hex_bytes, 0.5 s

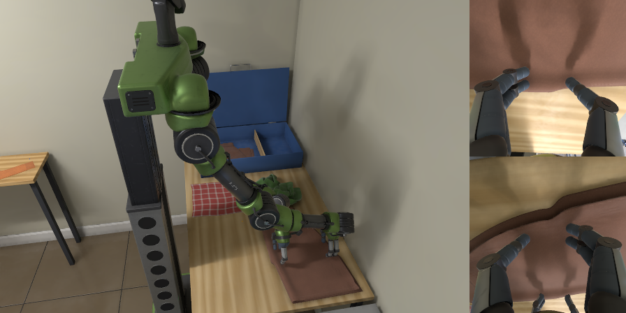R 382 1143 911, 0 100 0, 16 0 -99, 57, tips 0 -38 145, 12 36 147, -12 36 147. L 177 1143 877, 0 100 0, 16 0 -99, 57, tips 0 37 146, 12 -36 147, -12 -37 147. Base. Camera 1963, -1 59 81, 100 1 0

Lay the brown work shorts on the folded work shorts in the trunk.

7D880989E8008008008C38008008008008008008008008007FF80789F8008008008B0800800800800800800800800800800800800
